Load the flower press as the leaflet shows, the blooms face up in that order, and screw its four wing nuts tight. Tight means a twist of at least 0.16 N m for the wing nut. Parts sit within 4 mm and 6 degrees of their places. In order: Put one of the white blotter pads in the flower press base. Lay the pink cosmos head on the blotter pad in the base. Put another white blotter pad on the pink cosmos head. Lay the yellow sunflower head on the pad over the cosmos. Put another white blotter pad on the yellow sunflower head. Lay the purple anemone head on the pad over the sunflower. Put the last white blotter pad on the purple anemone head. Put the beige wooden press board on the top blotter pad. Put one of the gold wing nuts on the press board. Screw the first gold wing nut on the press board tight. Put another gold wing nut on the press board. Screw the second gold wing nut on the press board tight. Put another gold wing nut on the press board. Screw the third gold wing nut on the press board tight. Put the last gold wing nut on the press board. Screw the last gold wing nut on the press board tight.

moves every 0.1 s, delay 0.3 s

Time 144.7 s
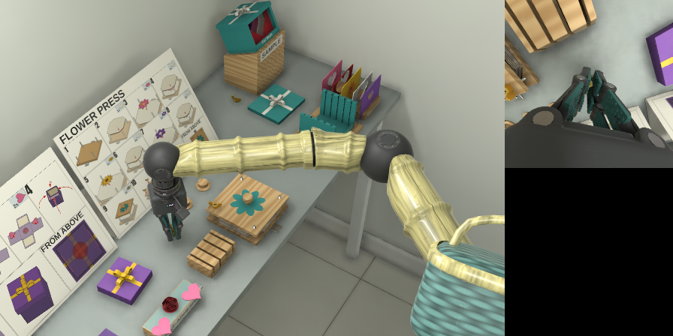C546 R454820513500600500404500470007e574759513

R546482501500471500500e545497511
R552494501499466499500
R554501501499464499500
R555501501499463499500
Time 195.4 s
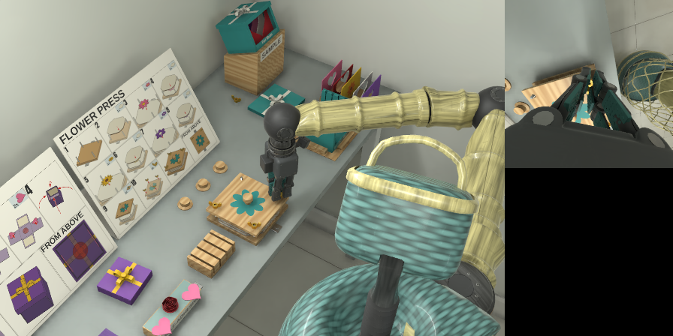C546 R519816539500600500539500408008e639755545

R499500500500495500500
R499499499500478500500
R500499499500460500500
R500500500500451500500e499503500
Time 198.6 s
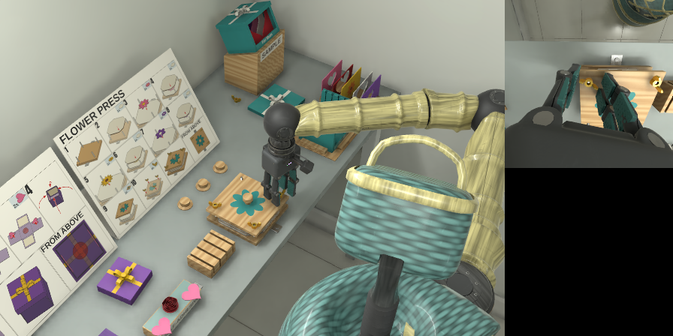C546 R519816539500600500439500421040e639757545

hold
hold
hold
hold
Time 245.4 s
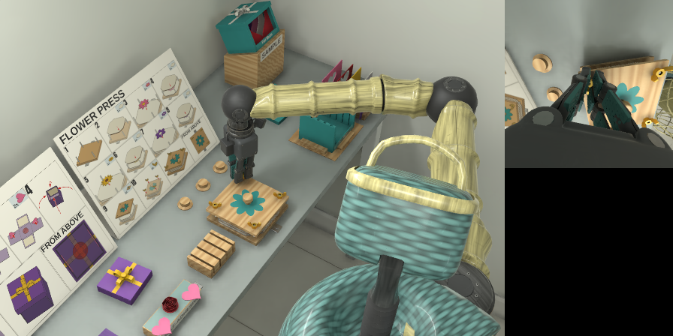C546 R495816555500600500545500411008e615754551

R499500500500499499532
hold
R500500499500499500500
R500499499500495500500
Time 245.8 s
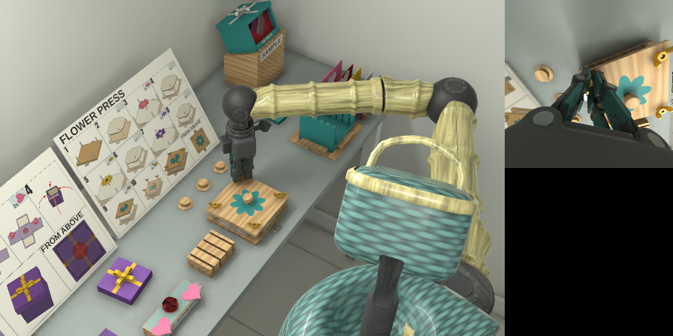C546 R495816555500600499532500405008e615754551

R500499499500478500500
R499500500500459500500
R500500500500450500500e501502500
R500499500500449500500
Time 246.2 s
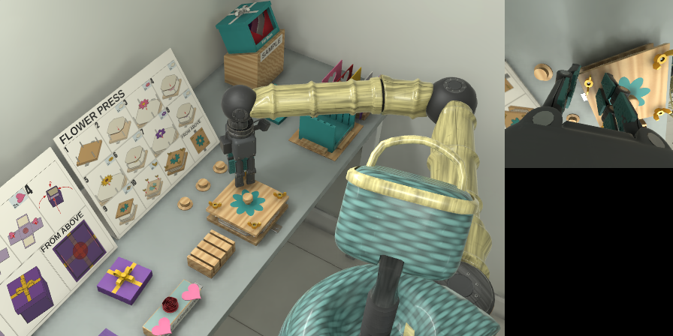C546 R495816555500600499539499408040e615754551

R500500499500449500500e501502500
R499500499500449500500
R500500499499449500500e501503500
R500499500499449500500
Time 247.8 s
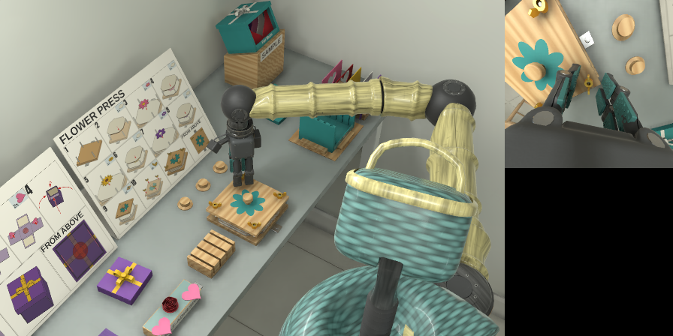C546 R495816555501600500471501596040e614756552

R499499500499449500500
R500500500499449500500
R500498500500449500500e500502500
R500499499500449500500
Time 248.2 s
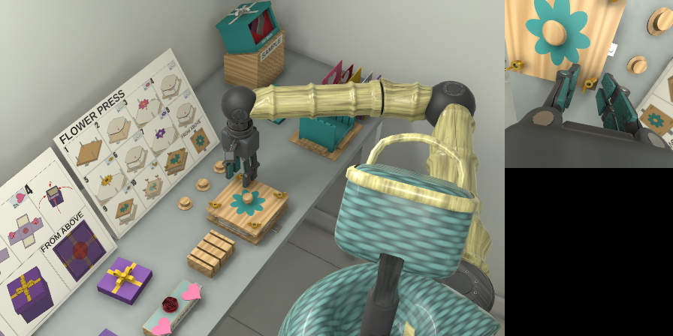C546 R495817554501600500413500549040e615757552

R499500500500448500500
R499500500500449500500
R500500499499449500500e501503500
R500499499499449500500
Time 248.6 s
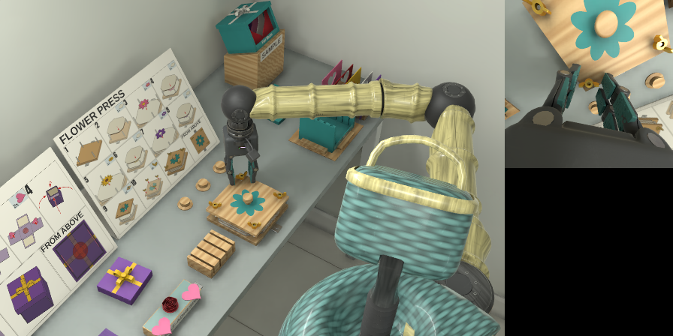C546 R495816555500600500403500474040e615758552

R500500500500449500500
R500500500500454500500e501502500
R500500499500472500500
hold
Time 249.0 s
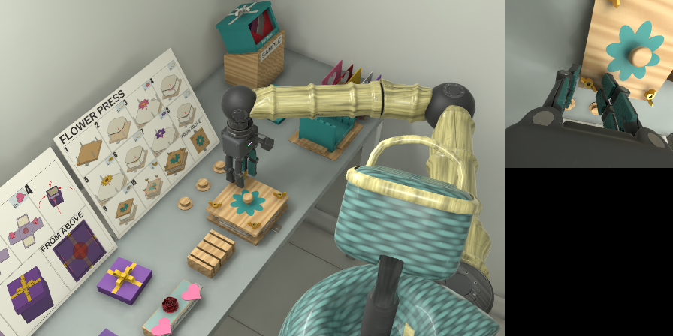C546 R495816555500600500457500410040e615758552

hold
hold
R499499500500500500460
hold
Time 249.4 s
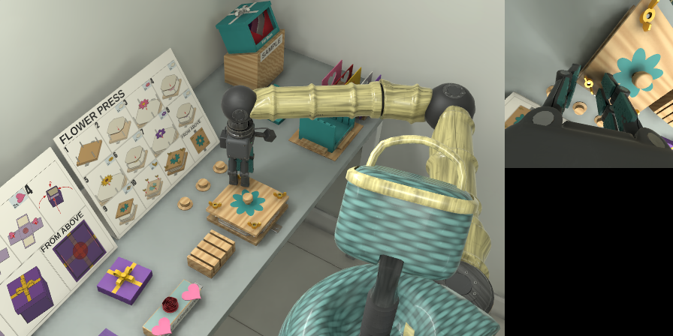C546 R495817555500600500481500402040e615759552

hold
hold
hold
hold
R500499500500505500500
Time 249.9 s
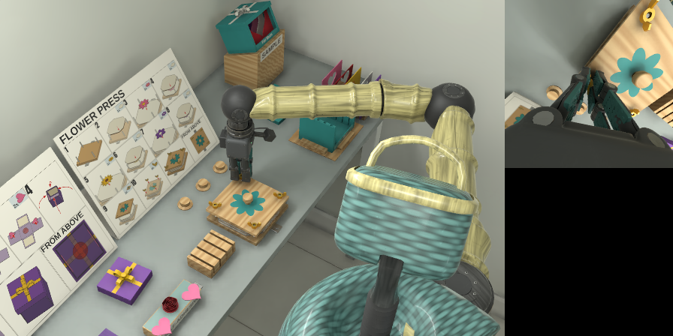C546 R495816555500600500481500402008e615759552

R500499500500524500500
R500499500500542500500
R500499500501550500500e500500500
R499500500501551500500
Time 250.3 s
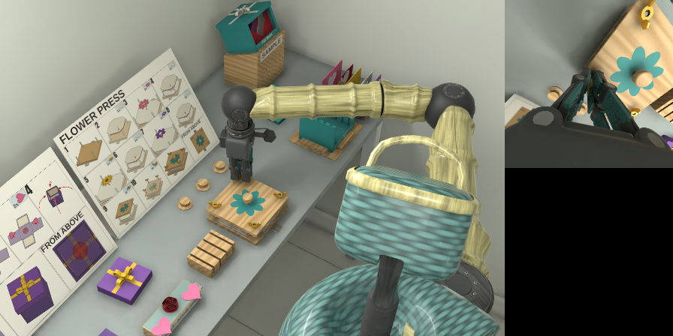C546 R495817555500600500474500404008e615759552

R499500500500551500500
R499500500500551500500e500500500
R500500500501552500500
R500500500501552500500e499501500
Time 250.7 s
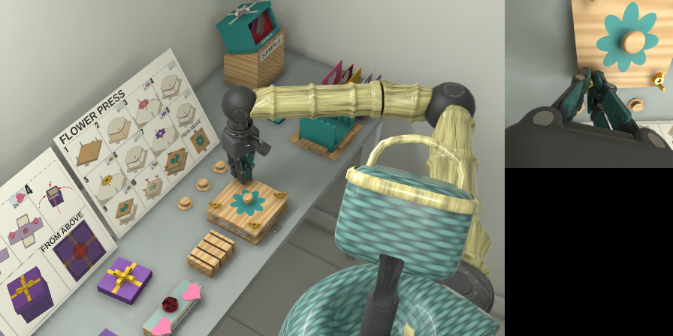C546 R495817555500600500416500446008e615758552

R500500500501551500500
R499500500501551500500
R499500500500552499500e500498500
R499500500501552499500
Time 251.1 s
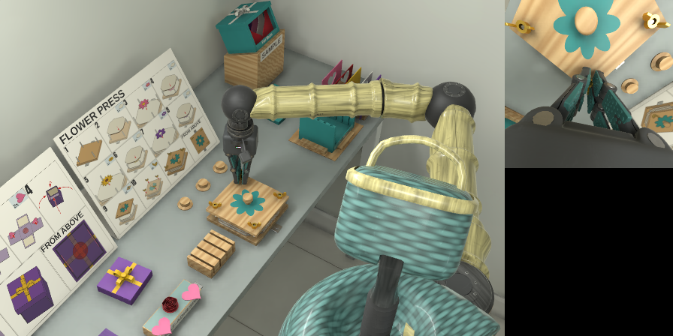C546 R495817555500600499402500521008e615758552

R500500500501551499500e501499500
R500500500501551500500
R500500500501551500500e500499500
R500500500501551499500
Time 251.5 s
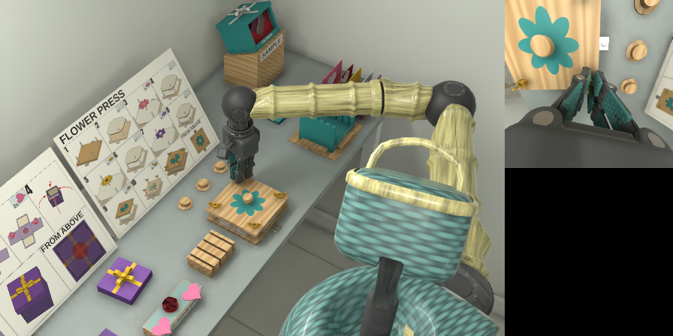C546 R495817555500600500444501583008e615757552

R499500500500551499500e500499500
R499500500500552500500
R500500500501552500500e500499500
R500500500501551499500
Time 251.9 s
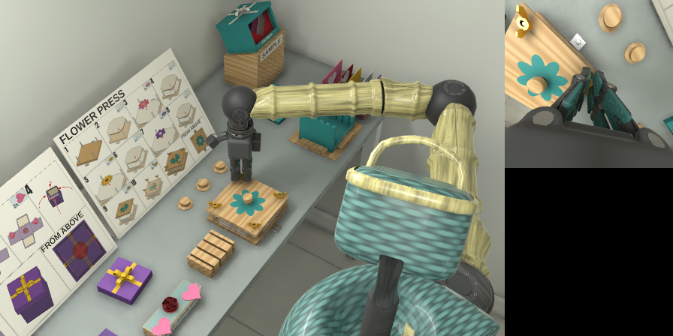C546 R495817555500600500517500599008e615756552

R500500500500551499500e500499500
R499500500500551500500
R500500500501551500500e500499500
R500500500501552499500
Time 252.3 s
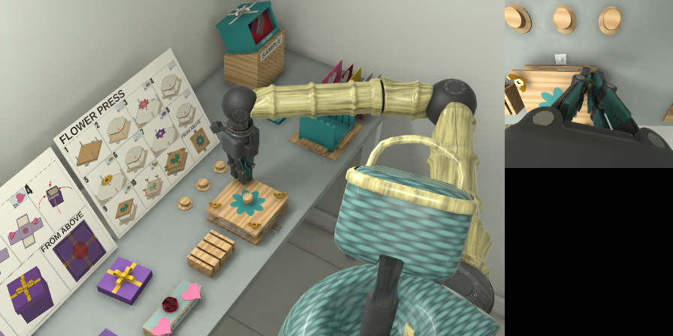C546 R495817555500600500581500559008e615756552

R500500500500552499500e500499500
R500500500500551500500
R500500500501551500500e500499500
R500500500501552499500
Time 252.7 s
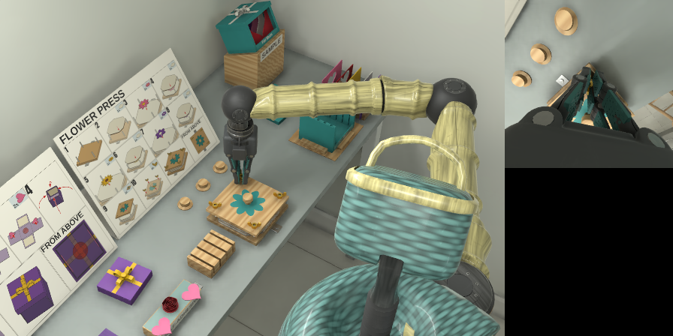C546 R495817555500600500599500485008e615755551

R499500500500552499500e500498500
R499500500500545499500
R500500500501525499500
R500500500501508500500
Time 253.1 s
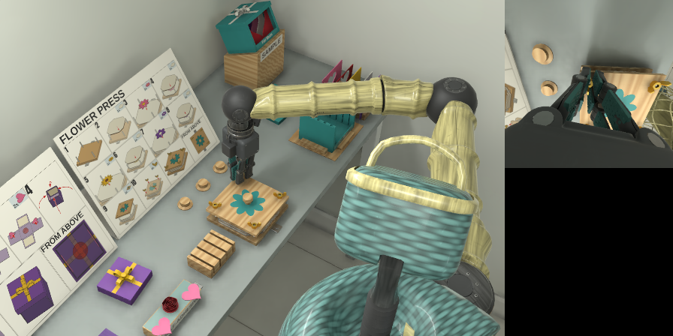C546 R495817555500600500561500421008e615754551

hold
hold
R500500500500499499532
hold
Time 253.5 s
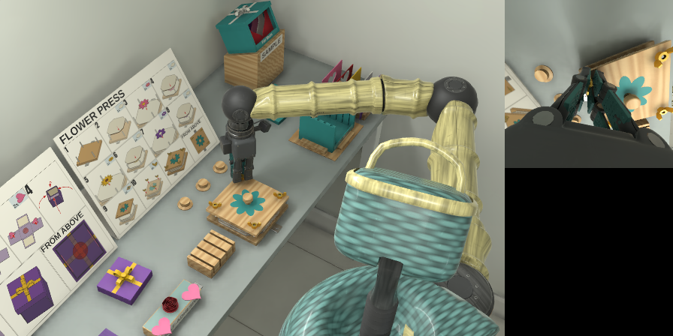C546 R495817555500600500532500405008e615754551

R500500500500499500500
R499499499500495500500
R499499499500478500500e499505501
R499500499500459500500
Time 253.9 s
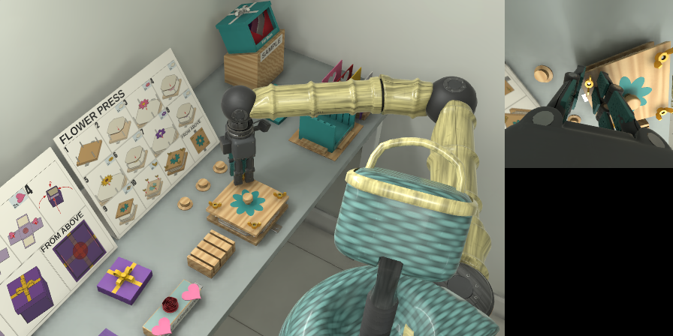C546 R495817555501600500533499406036e615754551

R500500500500450500500
R500500499500449500500e500503500
R500499499500449500500
R500500500500449500500
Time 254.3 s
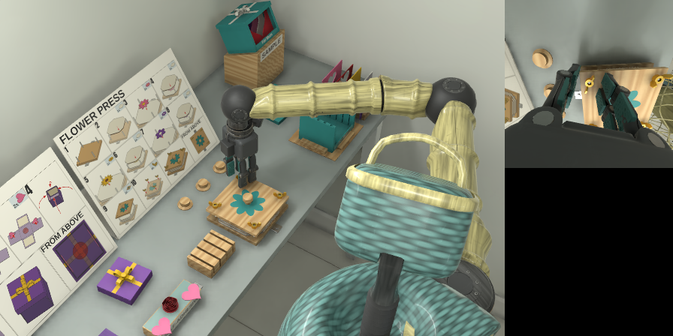C546 R495817555500600500568499427040e614755552

R500499500499449500500e501501500
R500500499499449500500
R500500500500449500500
R499499500500449500500e501502500
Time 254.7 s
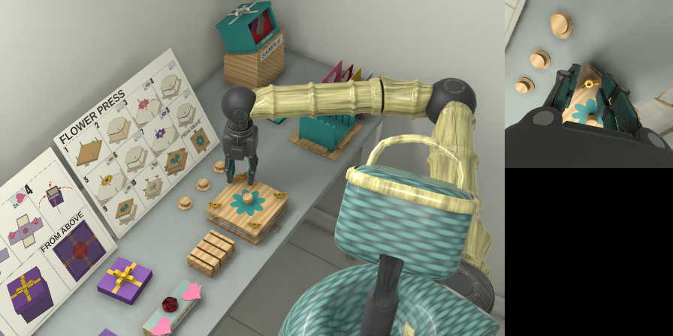C546 R495817555500600500600500495040e615755552

R499500499500449500500
R500500499499449500500
R500499500499449500500e502502500
R500500500500449500500
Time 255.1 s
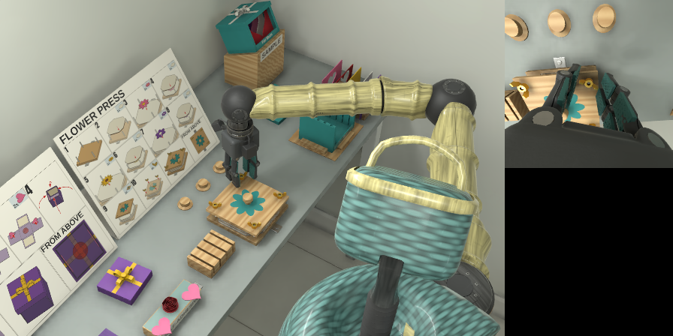C546 R495817555501600500575500566040e614756552

R499500500500449500500e501502500
R499499499500449500500
R500499499499449500500e501502500
R500499500499449500500
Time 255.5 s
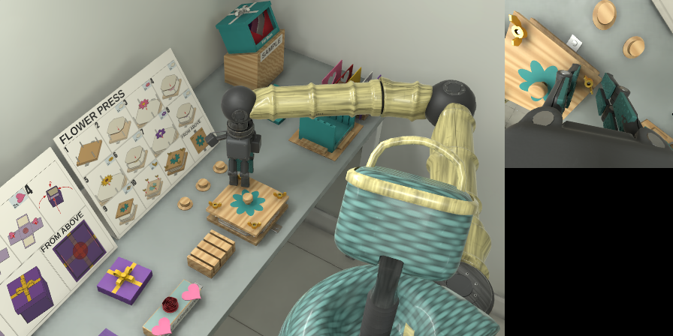C546 R495817555500600500499500600040e615756552

R500500500500449500500e501502500
R500500499500449500500
R500500499500449500500e501502500
R499500500500449500500
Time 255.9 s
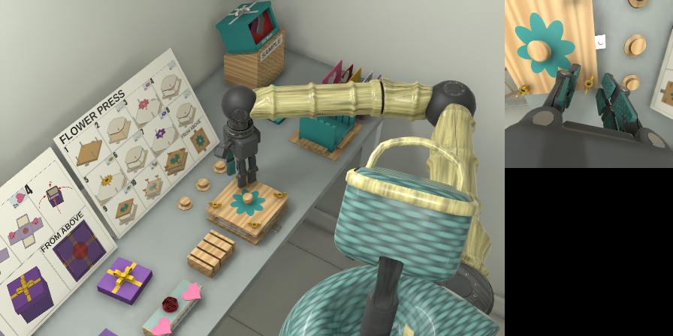C546 R495817555500600500437501578040e615757552

R499500500499449500500e499503501
R500499500499449500500
R500500500500449500500
R500501499500449500500e499504500
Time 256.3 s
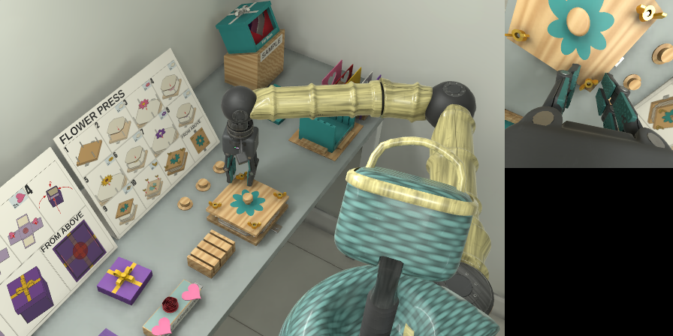C546 R495817555500600500401500512040e615757552

R499499499500449500500
R500499499500449500500
R500498500500448500500e500500500
R500500499500453500500
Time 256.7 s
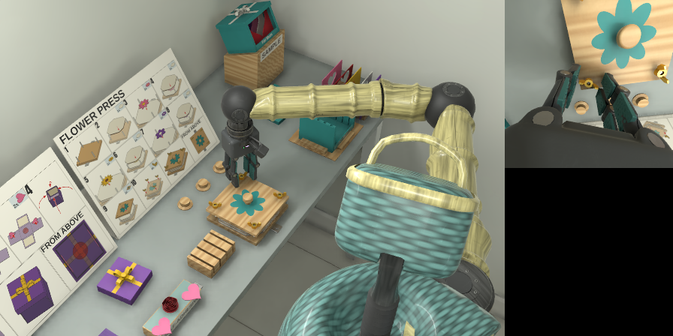C546 R495817555500600500420500440040e615758552

R500501500500473500500
R500500500500491500500
hold
hold
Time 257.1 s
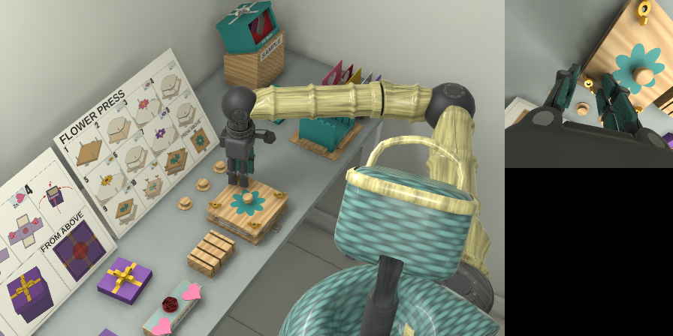C546 R495817555500600500478500402040e615759552

R500500500500501500460
hold
R500499499500500500500
hold
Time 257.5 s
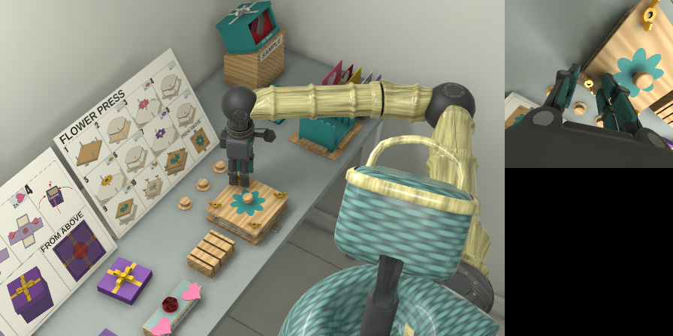C546 R495817555500600500481500402037e615758552

hold
hold
R499499500500505500500
R499499500500523500500e500501500
R500500500500541500500
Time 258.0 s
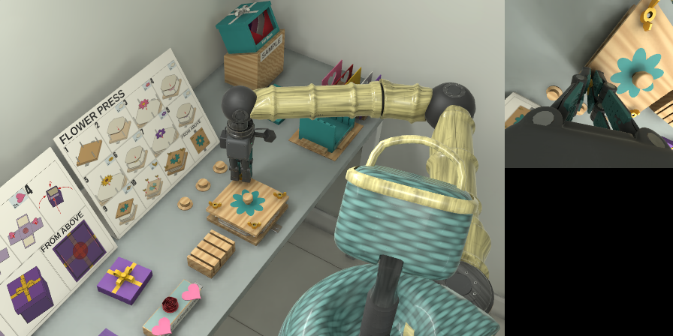C546 R495817555500600500481500402008e615758552

R500500500500549500500e500500500
R500500500501551500500
R500500500501551500500e500500500
R500500500500551500500
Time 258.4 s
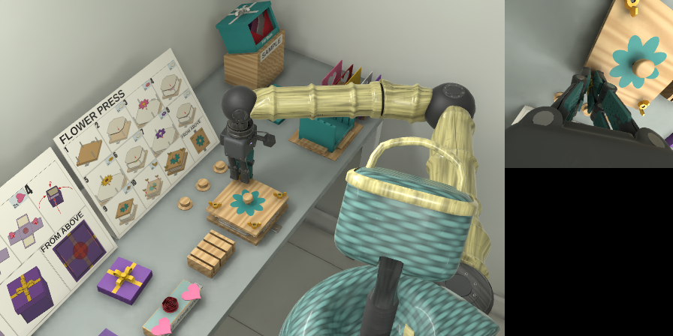C546 R495817555500600499443500418008e615758552

R500500500500551500500
R499500500501551499500e500499500
R499500500501551499500
R499500500500551500500e501499500
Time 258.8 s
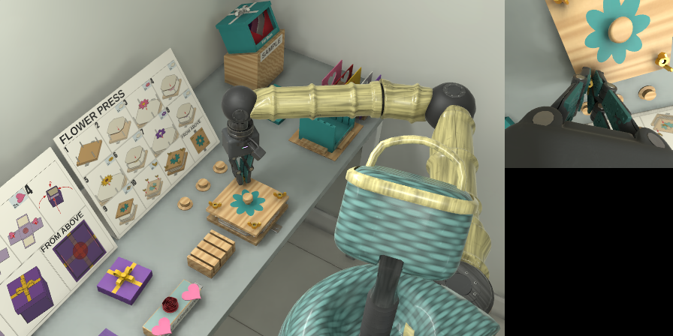C546 R495817555500600499404500471008e615758552

R500500500501551500500
R500500500501551500500e501500500
R500500500501551500500
R500500500501551499500
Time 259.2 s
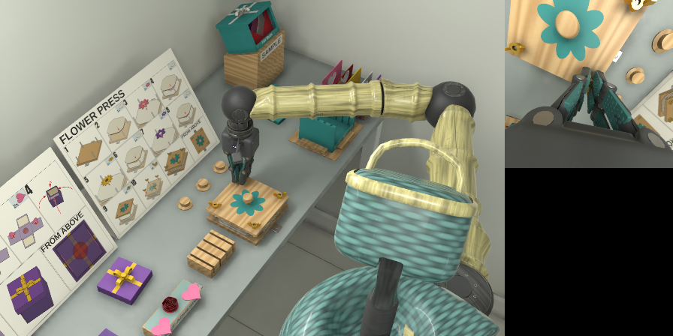C546 R495817555500600499411500545008e615757552

R499500500500550499500e500499500
R499500500501550500500
R500500500501551499500e500500500
R500500500500551499500
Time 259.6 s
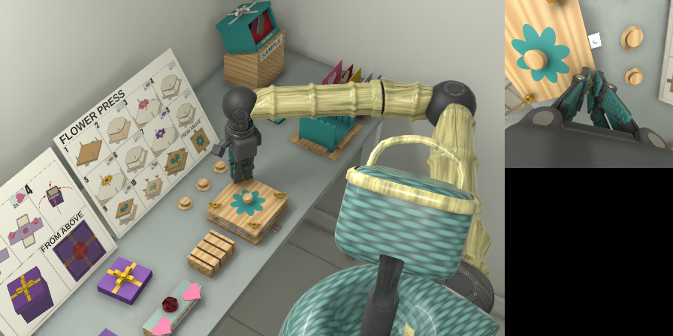C546 R495817555500600500467500594008e615756552

R500500500500551500500e500499500
R500500500501543500500
R500500500500524499500
hold
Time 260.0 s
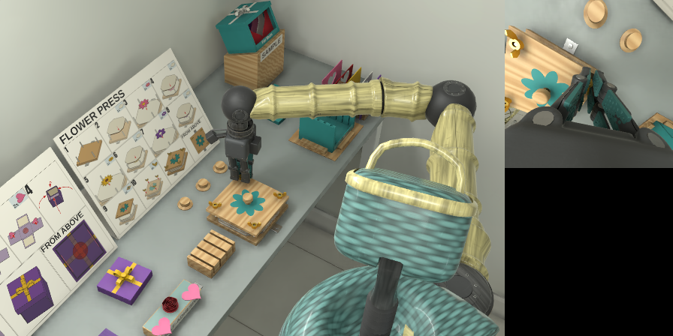C546 R495817555500600500541500591008e615756551

hold
R500500500500499500532
hold
R500500500500499499500
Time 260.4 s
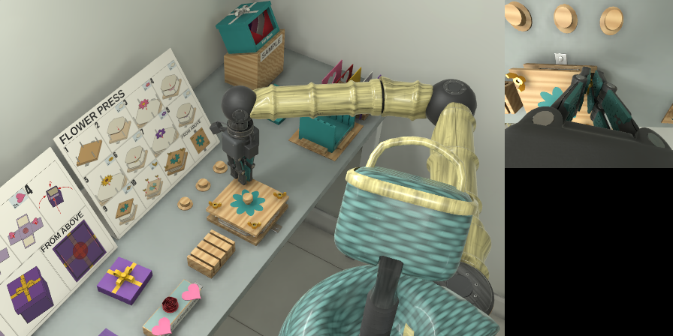C546 R495817555500600500574500568008e615756551

R499500499500495499500
R499499499500478500500e501502500
R500499499500460500500
R500500500500451500500e501502500
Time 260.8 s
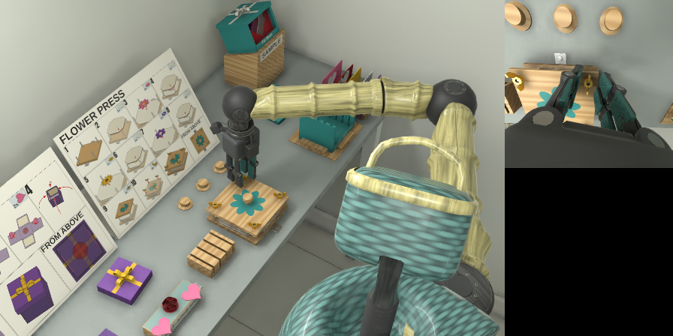C546 R495817555500600500573500568040e615756552

R499499500500450500500
R499500499499450500500e500504501
R500499499499450500500
R500501500500450500500
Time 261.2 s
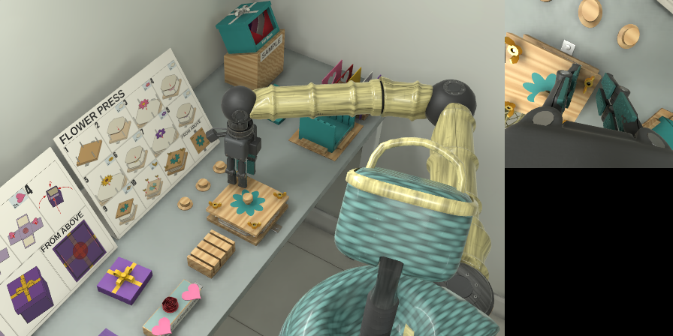C546 R495817555500600500531500595040e615756552

R500501500500450500500e499504500
R499499500500449500500
R500499499499450500500
R500498499499450500500e500501500
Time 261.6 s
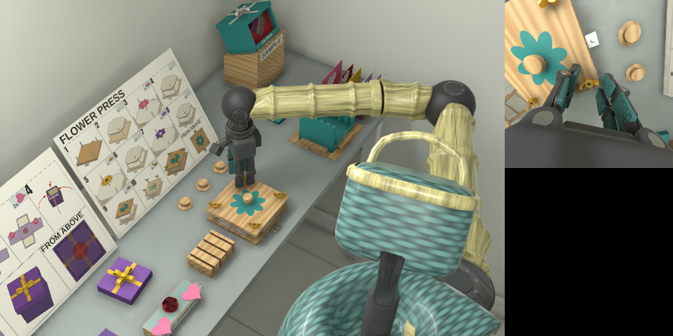C546 R495817555501600500458500591040e615757552

R500500499500450500500
R500501500500450500500
R500499500500456500500e500500500
R499499499500475500500
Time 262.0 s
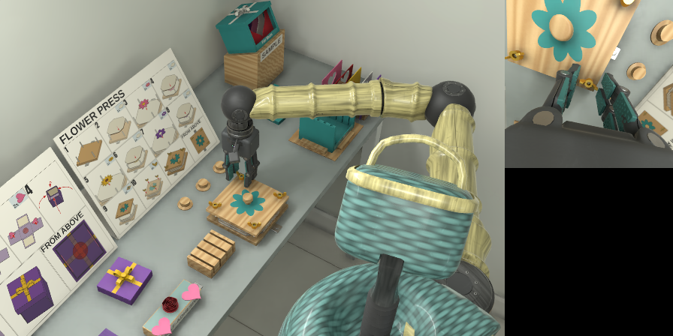C546 R495817555500600500407501537040e615758552

R499500500500492500500
R500500500
hold
hold
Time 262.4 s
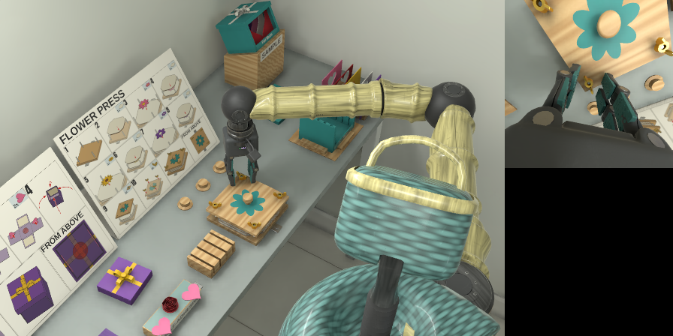C546 R495817555500600500402500479040e615758552

R499500500500500500460
hold
R500500499
hold
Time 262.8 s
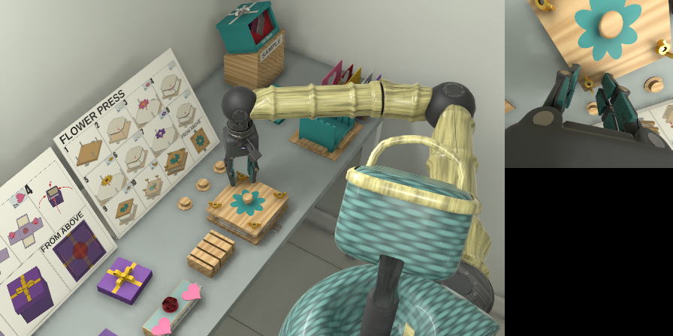C546 R495817555500600500403500478040e615758552

R500499500500501500500
R500499500500516500500
R500499500501537500500e500500500
R500499500501549500500
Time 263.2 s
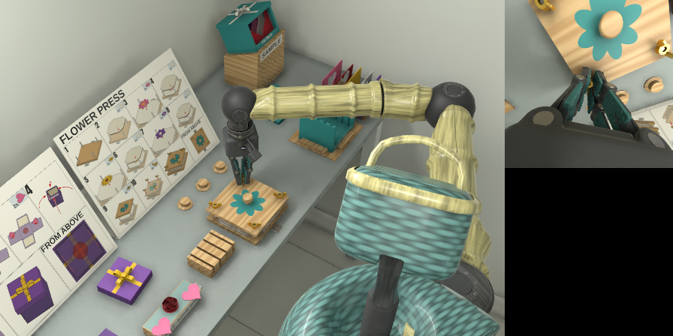C546 R495817555500600500403500477008e615758552

R499499500500552500500
R499499500501552500500e500499500
R499499500501552500500
R500499500501553500500e499500500
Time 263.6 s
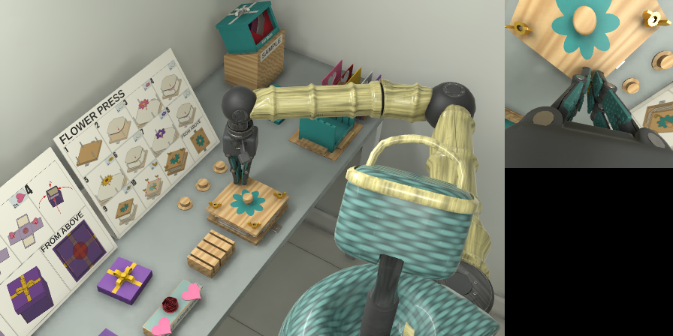C546 R495817555500600500403500523008e615758552

R500499500501552499500
R500499500500549499500
R500499500501543500500e499499500
R500499500501536500500
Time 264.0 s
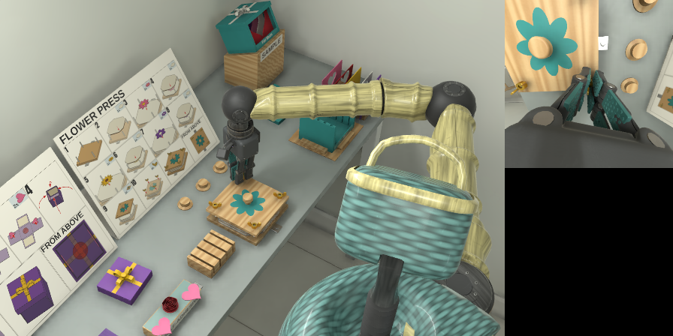C546 R495817555500600500447500585008e615757552

R500499500500528499500
R499499500500521499500
R499499500500514500500
R500499500500508500500
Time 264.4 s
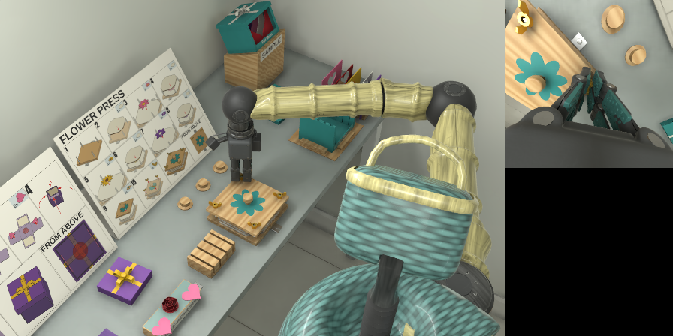C546 R495817555500600500509500600008e615757552

R500500500500499500500
hold
hold
hold
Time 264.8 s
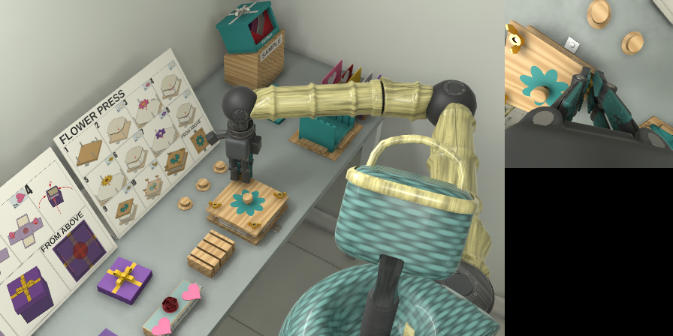C546 R495817555500600499528501596008e615756552

hold
R500500500500501500532
hold
hold
R499499499
